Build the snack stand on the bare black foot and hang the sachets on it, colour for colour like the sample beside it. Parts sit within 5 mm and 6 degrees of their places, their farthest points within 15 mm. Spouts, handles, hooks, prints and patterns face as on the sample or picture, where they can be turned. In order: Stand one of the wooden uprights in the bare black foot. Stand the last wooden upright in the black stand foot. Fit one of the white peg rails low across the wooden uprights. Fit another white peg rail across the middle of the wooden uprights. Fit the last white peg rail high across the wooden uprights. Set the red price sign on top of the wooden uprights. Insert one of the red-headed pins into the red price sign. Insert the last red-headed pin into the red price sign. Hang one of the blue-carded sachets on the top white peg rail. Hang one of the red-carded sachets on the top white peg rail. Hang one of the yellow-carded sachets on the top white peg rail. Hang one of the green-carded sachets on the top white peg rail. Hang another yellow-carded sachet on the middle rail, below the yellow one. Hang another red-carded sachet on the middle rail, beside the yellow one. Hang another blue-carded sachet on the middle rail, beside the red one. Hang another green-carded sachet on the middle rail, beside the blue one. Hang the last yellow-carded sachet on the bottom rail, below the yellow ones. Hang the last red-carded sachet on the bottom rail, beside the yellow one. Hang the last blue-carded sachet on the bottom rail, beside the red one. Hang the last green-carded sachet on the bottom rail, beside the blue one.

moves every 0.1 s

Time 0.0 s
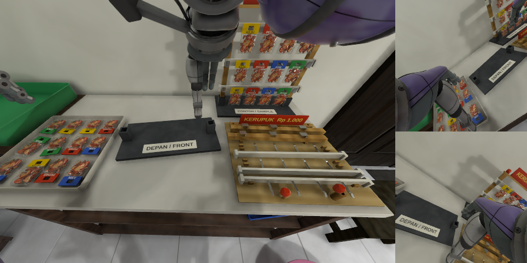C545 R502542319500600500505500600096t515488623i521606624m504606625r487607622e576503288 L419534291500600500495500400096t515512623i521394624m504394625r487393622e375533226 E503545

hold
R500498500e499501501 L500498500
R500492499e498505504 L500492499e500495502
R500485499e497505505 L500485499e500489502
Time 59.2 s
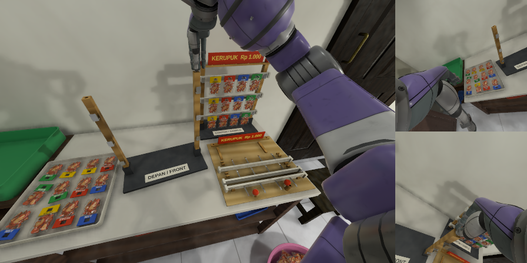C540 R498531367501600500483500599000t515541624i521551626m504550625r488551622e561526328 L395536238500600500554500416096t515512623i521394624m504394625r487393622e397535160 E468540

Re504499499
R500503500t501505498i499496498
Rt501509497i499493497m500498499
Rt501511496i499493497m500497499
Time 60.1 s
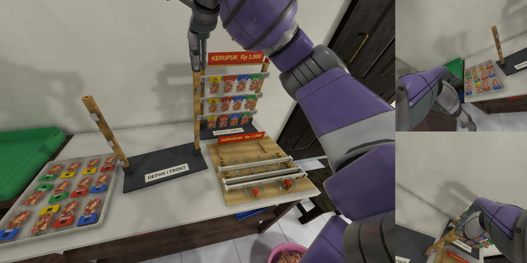C540 R498531367500600500483500599000t514542623i521551625m504548625r488547622e563526328 L395536238500600500554500416096t515512623i521394624m504394625r487393622e397535160 E468540

R499515501
R500514501
R500514501
R500514501
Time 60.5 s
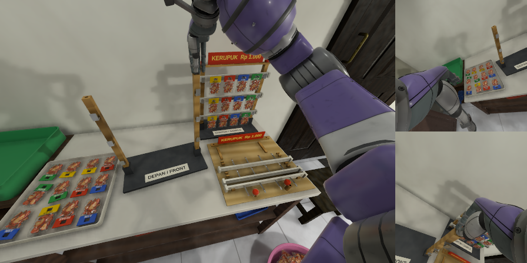C540 R498533367500600500483500599000t514542623i521551625m504548625r488547622e563527328 L395536238500600500554500416096t515512623i521394624m504394625r487393622e397535160 E468540

R500514501
R500514501
R500514501
R500514501
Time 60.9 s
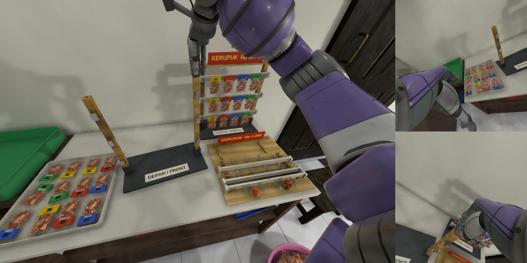C540 R498535367500600500483500599000t514542623i521550625m504548625r488547622e564528328 L395536238500600500554500416096t515512623i521394624m504394625r487393622e397535160 E468540

R500514501
R500514501
R500514501
R500514501
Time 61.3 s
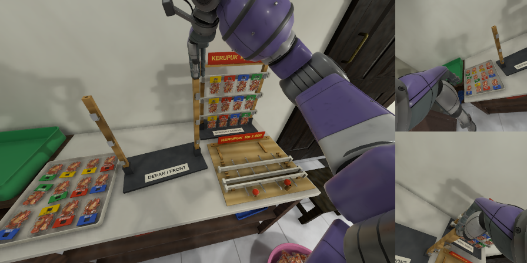C540 R498536367500600500483500599000t515542623i521551625m504548625r488547622e564529328 L395536238500600500554500416096t515512623i521394624m504394625r487393622e397535160 E468540

R500515501
R501515502
R501514502
R500513501
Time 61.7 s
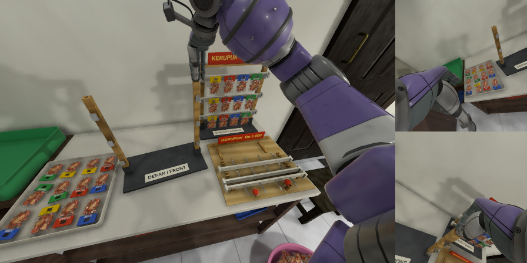C540 R498539367500600500483500599000t515542623i521551625m504548625r488547622e565530327 L395536238500600500554500416096t515512623i521394624m504394625r487393622e397535160 E468540

R500512501
hold
hold
hold
R500511501
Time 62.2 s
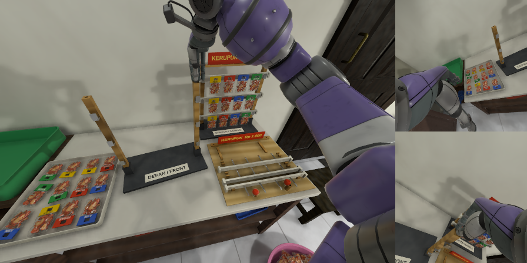C540 R498539367500600500483500599000t515542623i521551625m504548625r488547622e565530327 L395536238500600500554500416096t515512623i521394624m504394625r487393622e397535160 E468540

R500514501
R500515501
R501515501
R501514501
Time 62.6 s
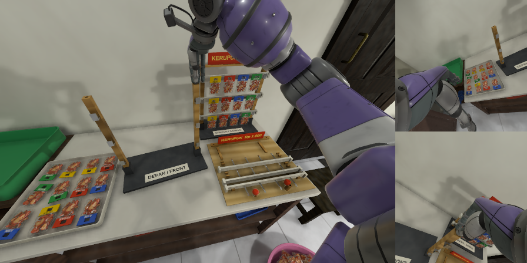C540 R498540367499600501483499599000t515542623i521551625m504548625r488547622e566531327 L395536238500600500554500416096t515512623i521394624m504394625r487393622e397535160 E468540

R500515501
R500517501t501506498i500492497
hold
R500518502t501508498i499490497m501498500
Rt502509497i498490496m501497499
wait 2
